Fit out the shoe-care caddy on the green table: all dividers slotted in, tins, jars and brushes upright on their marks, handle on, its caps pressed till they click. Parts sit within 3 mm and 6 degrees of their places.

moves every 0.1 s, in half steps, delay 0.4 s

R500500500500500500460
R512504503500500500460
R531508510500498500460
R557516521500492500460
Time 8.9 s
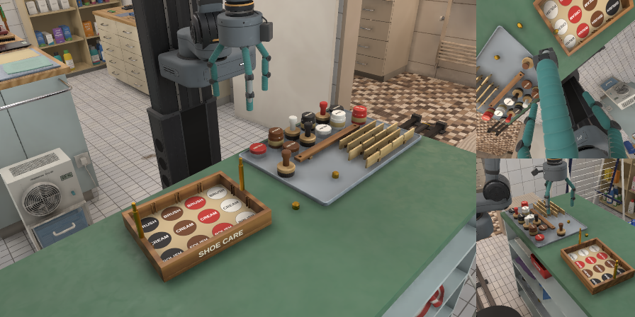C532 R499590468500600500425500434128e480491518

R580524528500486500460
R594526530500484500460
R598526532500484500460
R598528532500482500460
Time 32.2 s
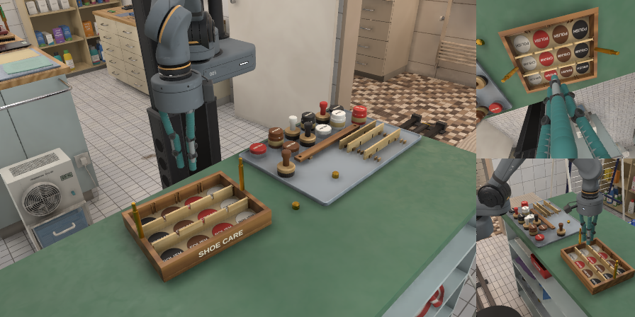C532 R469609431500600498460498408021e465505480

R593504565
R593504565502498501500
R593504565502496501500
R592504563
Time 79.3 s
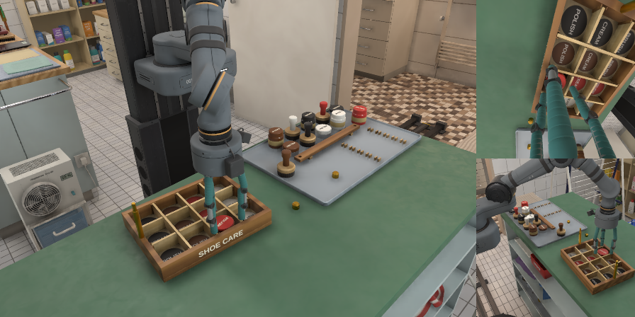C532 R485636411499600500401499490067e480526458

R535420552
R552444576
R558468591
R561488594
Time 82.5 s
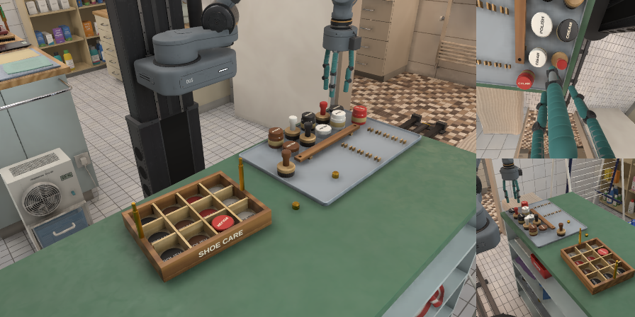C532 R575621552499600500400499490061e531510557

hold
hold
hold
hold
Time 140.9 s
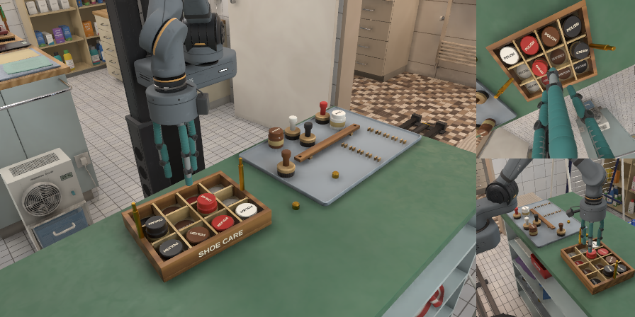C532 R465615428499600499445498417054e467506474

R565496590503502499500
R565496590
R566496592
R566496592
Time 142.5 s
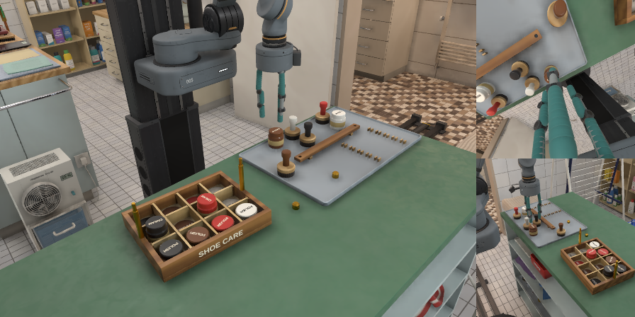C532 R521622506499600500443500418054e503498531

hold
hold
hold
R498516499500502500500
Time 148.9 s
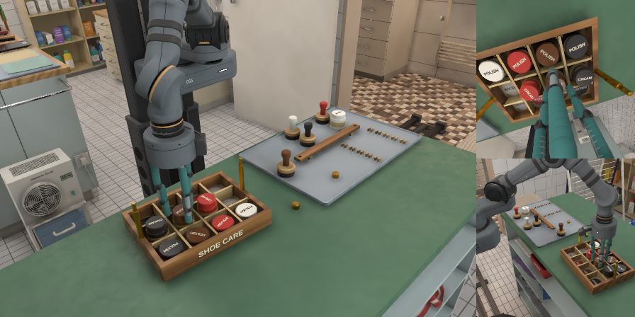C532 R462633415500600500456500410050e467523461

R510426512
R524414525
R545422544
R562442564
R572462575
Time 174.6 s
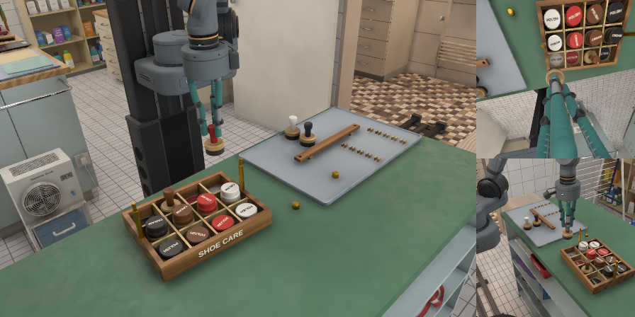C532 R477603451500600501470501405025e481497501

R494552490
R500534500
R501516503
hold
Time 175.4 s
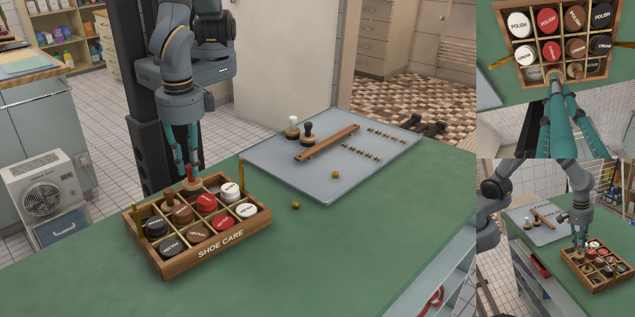C532 R465621438500600500470500405025e472507481

R500534500
R500540500
R502536501
R502528501
R500518500
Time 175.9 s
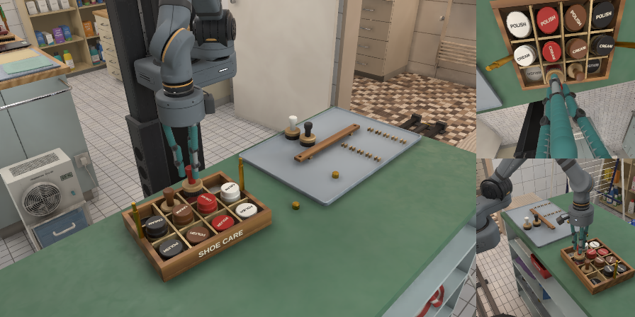C532 R465624438500600500470500405025e471509479

hold
R500502500
hold
hold
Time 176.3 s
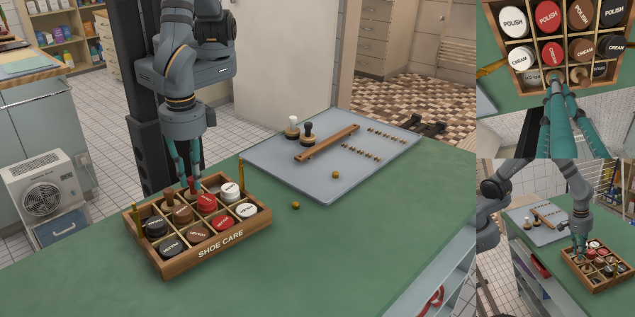C532 R466630438500600500470500405025e471512476

R500500500500502500510
R500500500500502500507
hold
hold
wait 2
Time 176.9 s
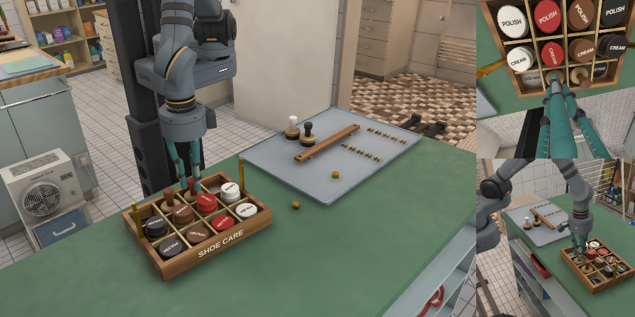C532 R466631438500600500469500405025e471513476

R502480501
R505456504
R523440520
R545436540500500500506
R567450555
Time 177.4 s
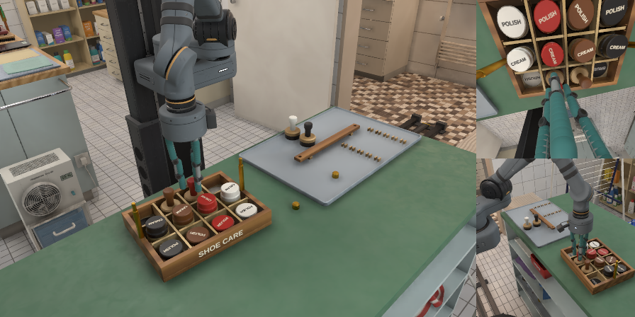C532 R466631438500600500469500405032e471513476

R578470565
R580484568
R579492570
R581494571
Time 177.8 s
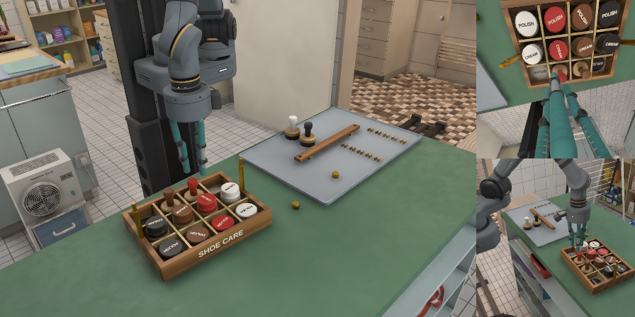C532 R472618444500600499469499405036e478503489

R582492569
R582492569503502499500e539496557
R579494570e536498558
R579494570
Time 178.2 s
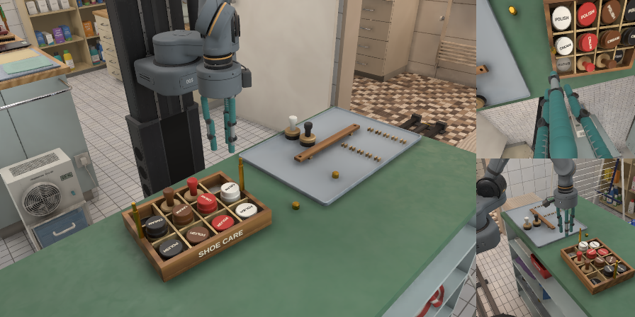C532 R488614457499600499469499405038e485500500

R582492569
R582492569
R582494569
R582494569
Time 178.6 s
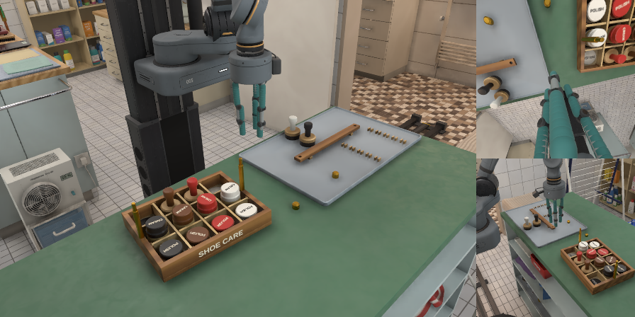C532 R506613472499600500468499405038e494498513

R580496568
R580504568501502498500
R577516566
R558536550
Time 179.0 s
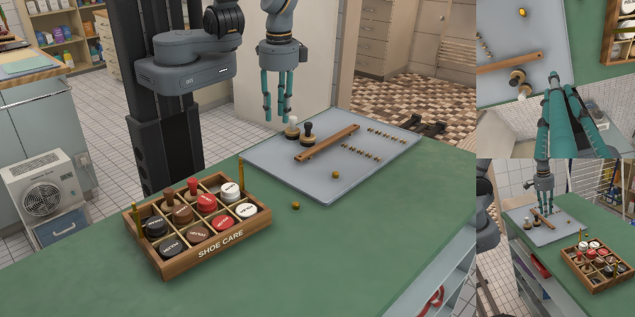C532 R524611488499600500468499405038e501497524

R538550532
R518546513
R505532503
R498516499
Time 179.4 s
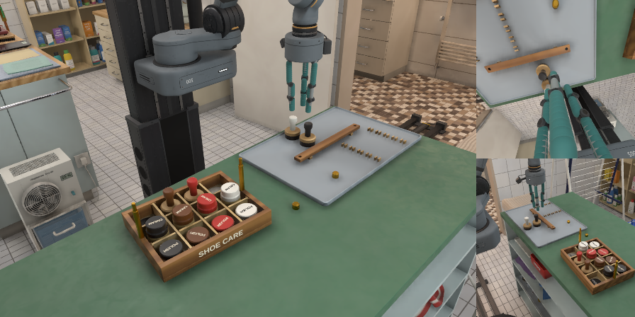C532 R541612503499600500467499406038e509499533

hold
R498500499500500500500
hold
hold
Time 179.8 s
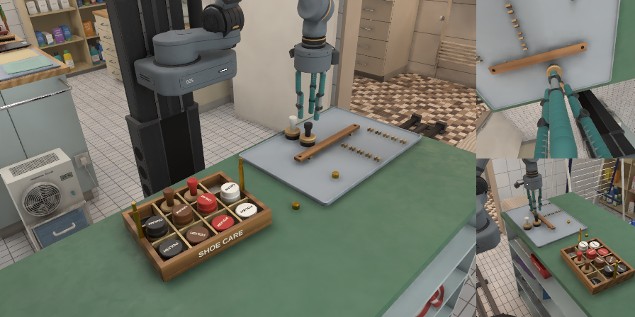C532 R547622507500600500467500406038e516504532

hold
R500512500
R500526500
R500534500
R500532500
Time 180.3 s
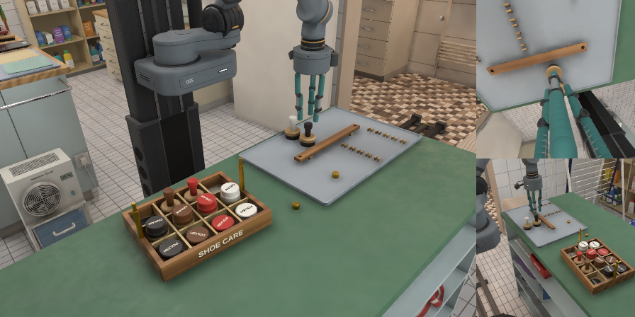C532 R546622507500600500467500406038e516504531

R500524500
R500516500500500500484
R500508500
R500504500
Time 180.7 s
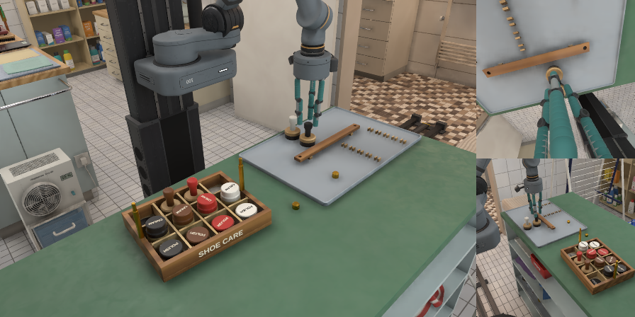C532 R546628507500600500467500406038e519507529

hold
hold
hold
hold
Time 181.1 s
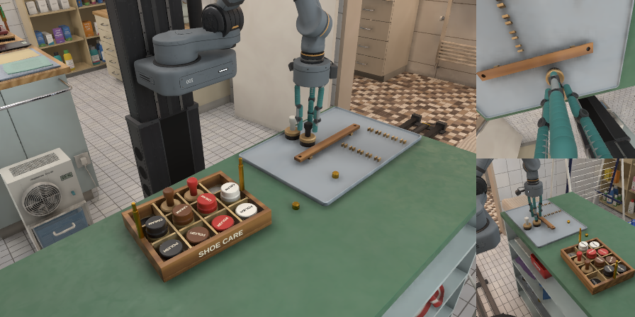C532 R546631507500600500467500406030e521508528

R499480497
R492458494
R471444477
R448442457e446468501
R431454442
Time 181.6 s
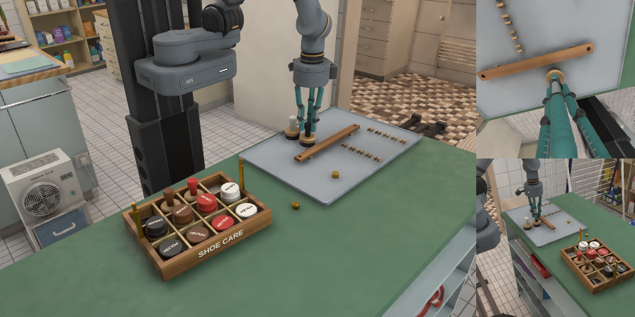C532 R546631507500600500467500406025e521508528

R422470435
R419482434
R419486434
R419486434
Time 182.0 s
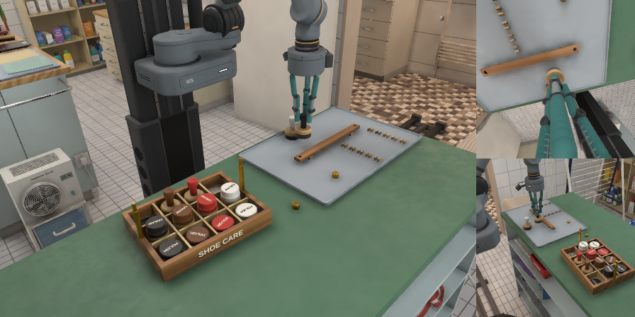C532 R538619501501600500467500406025e509501528

R417486433
R420486432
R420486432
R420486432
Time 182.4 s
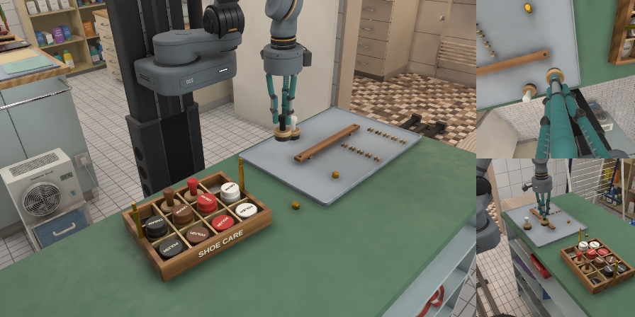C532 R523615488500600500467500406025e502498522

R420486432
R419486434
R419486434
R420486432
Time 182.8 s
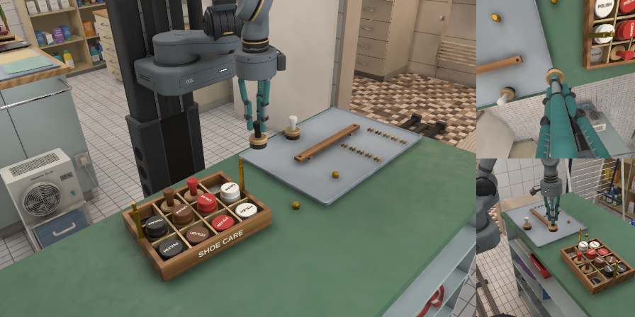C532 R505612473500600500467500406025e493497513

R420486432
R420486432498500499500
R419488434e457516452
R417488433e456520449
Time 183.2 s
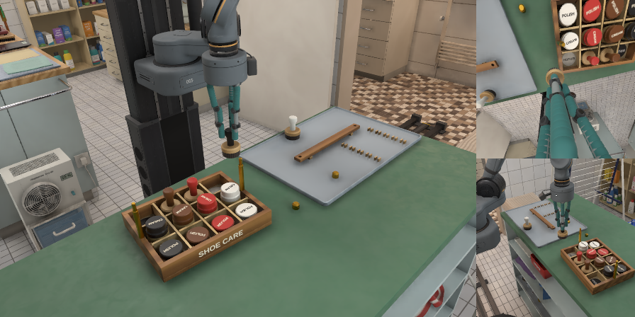C532 R485608456500600501467500406025e482498500

R417490433
R420496432
R420506432
R422524435
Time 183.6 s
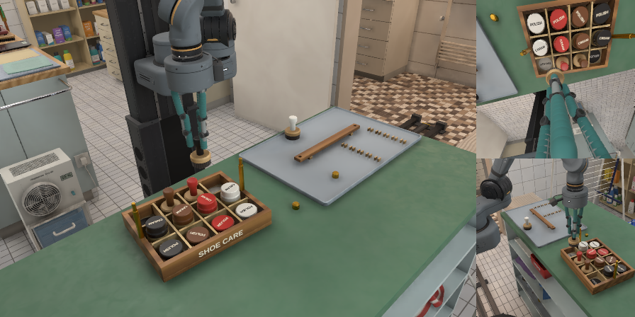C532 R467605441500600501467501406025e472501489

R431540442
R451556458
R474564476
R491552491
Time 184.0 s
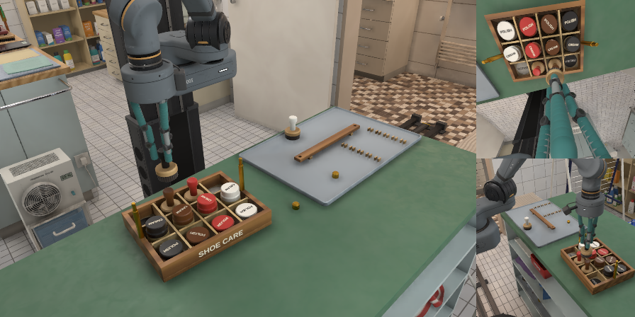C532 R451605428500600501467501406025e463505479

R500534500
R504516502
hold
hold
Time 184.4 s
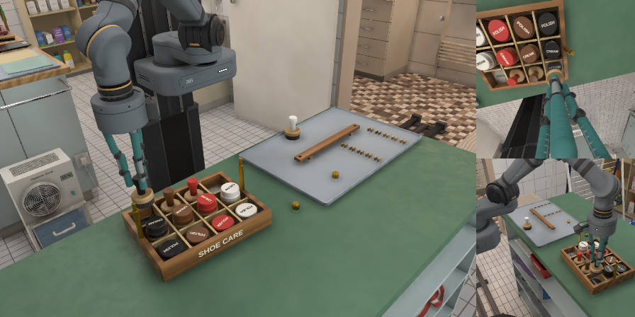C532 R439616418500600501467501406025e454514467

R500500500
hold
hold
R499516502
R498532504
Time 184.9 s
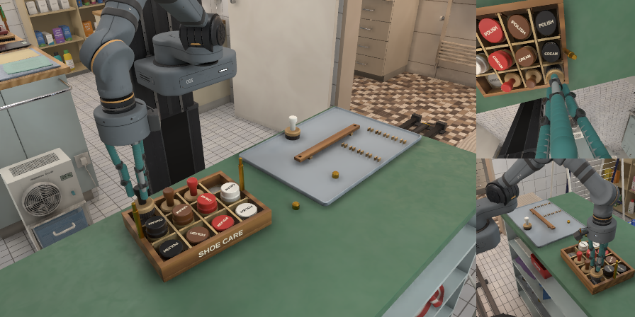C532 R439621418500600500467500406025e454515466

R499538502
R500536500
R500528500
R500518500
hold
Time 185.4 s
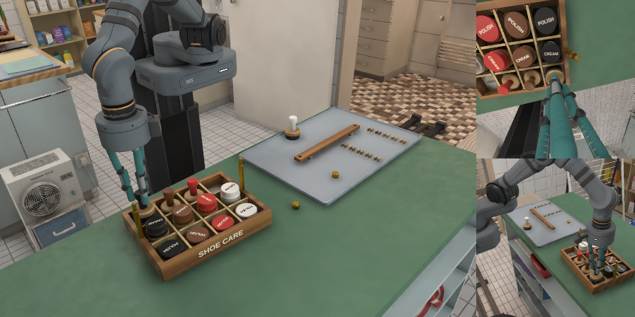C532 R439625419500600500467500406025e454517465

R500502500
hold
hold
R500502500500500500510
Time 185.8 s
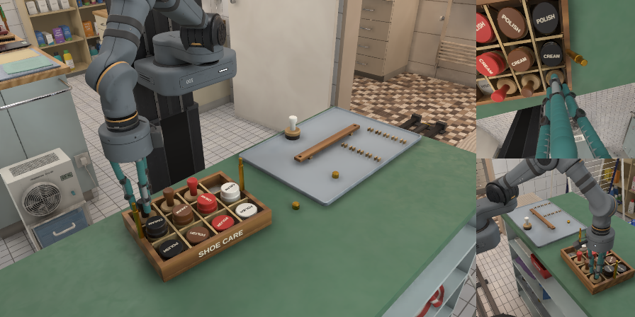C532 R439631419500600500467500406025e453520463

R500502500500500500507
hold
hold
hold
hold
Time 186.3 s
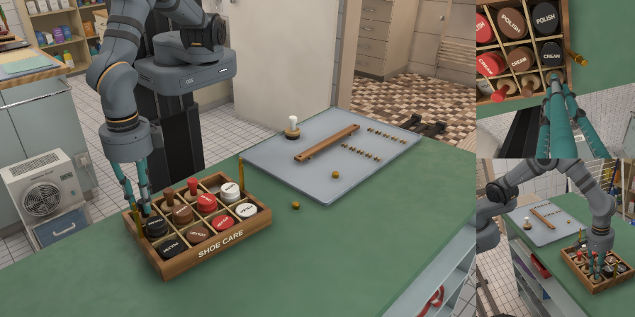C532 R439631419500600500467500406028e453520463

R500478500
R505456504
R521442521
R542438543500500500506
R560450560e549454564
R570470572e554464567
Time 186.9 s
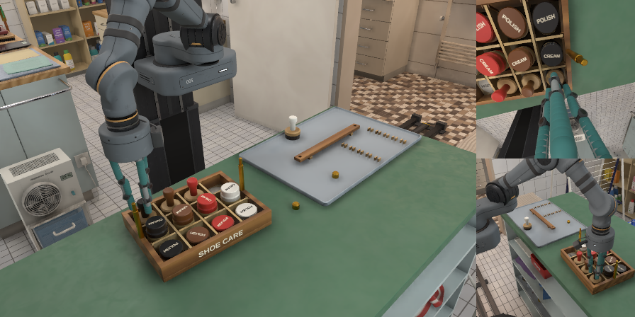C532 R439629419500600500467500406032e453520463

R572486575
R572492575
R574494576
R574494576502502501500
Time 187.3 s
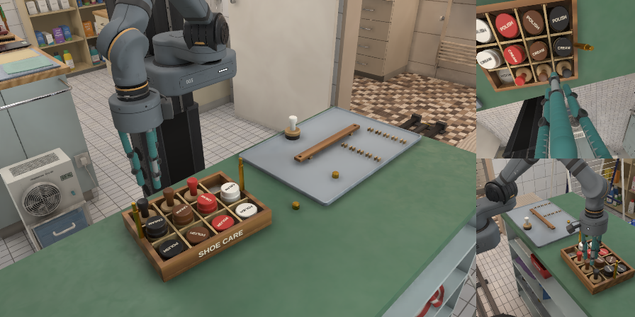C532 R449616429500600499467499406038e464508478

R574494576
R574494576
R574496576503500499500
R572496575
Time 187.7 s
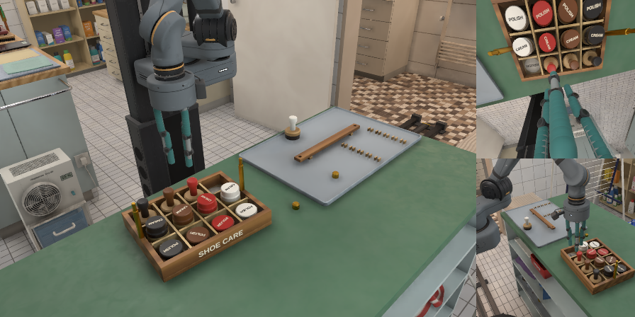C532 R465614446500600499467499406038e474501492

R572494575
R574494576
R574494576
R573494573
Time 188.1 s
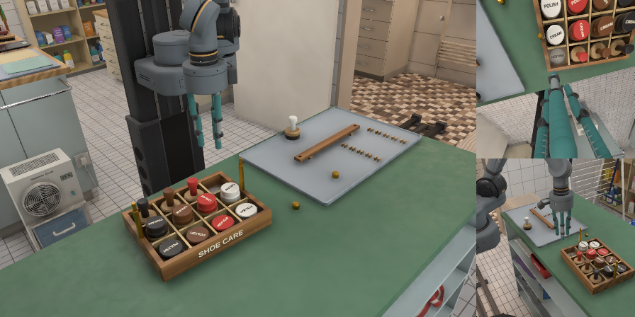C532 R482613462500600499466499406038e483497507

R573494573503502499500
R572496575
R574496576
R574494576
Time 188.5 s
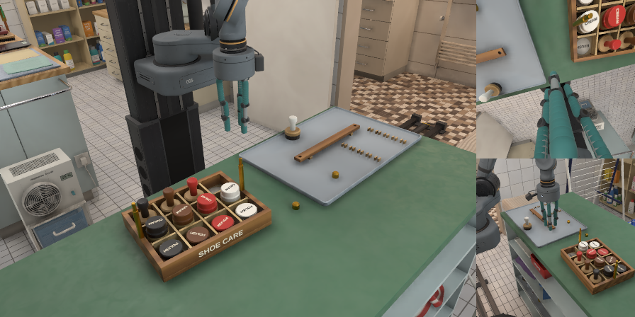C532 R498612479499600499466499406038e490495521

R572494575
R573498573
R571506573e528510543
R568518571
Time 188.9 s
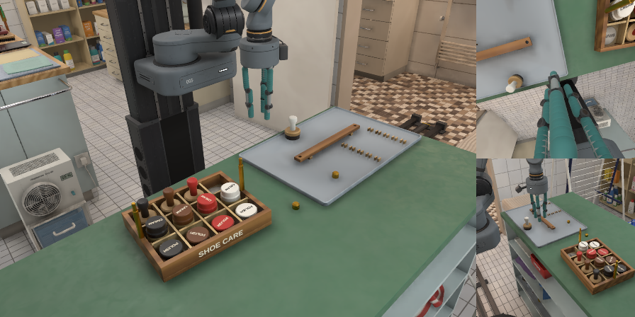C532 R514611496499600500465499406038e496494533

R552536554
R533552532
R514548511
R504532502
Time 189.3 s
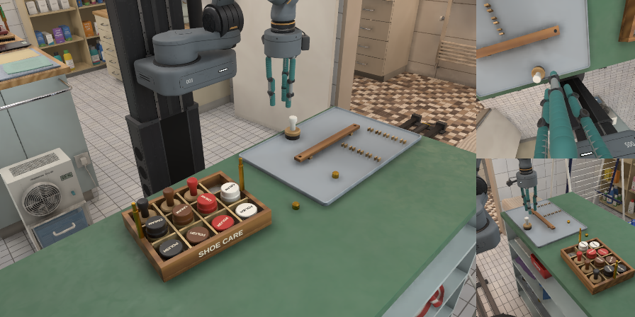C532 R528611510499600500465500406038e500495541

R500514500
hold
hold
hold
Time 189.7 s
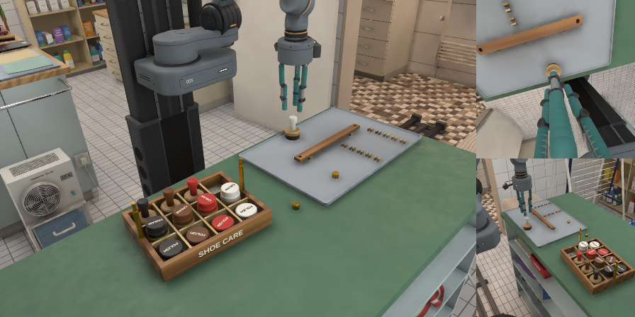C532 R536621519499600500465500406038e509500540

R498500499
hold
hold
hold
R500514500
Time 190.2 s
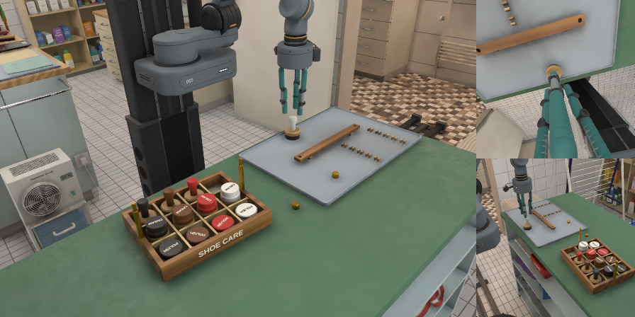C532 R536622519500600500465500406038e510500540

R500528500500502500500
R500534500
R500534500
R500526500
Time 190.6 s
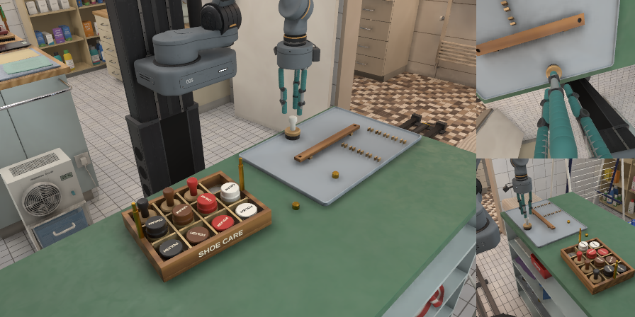C532 R536622519500600500465500406038e509500540

R500518500500500500484
hold
R500504500
hold
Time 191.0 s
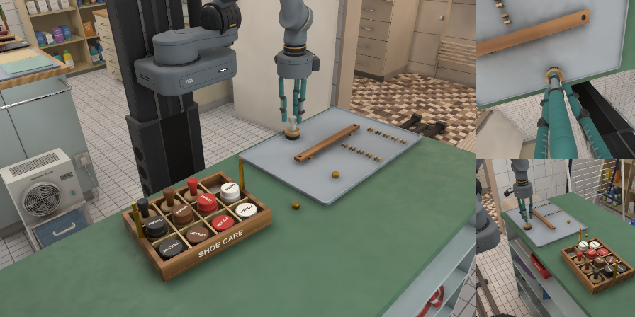C532 R536630519500600500464500407038e514504536

hold
hold
hold
hold
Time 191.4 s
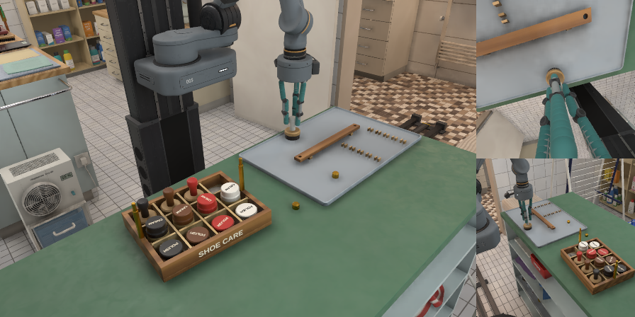C532 R536631519500600500464500407025e515505535

R498480499
R495458493
R481442475
R464438456
R448448437
R438466425
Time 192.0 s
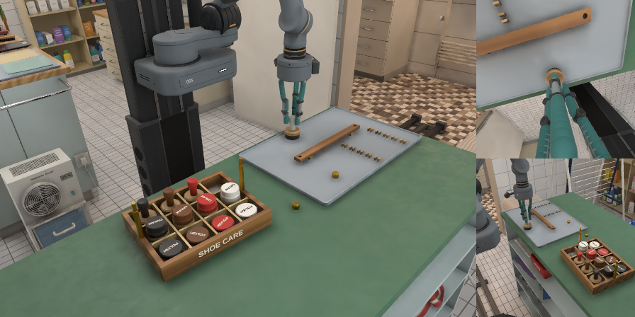C532 R536628519500600500464500407025e512502537

R437478420
R436486417499502502500
R436490417
R435490419
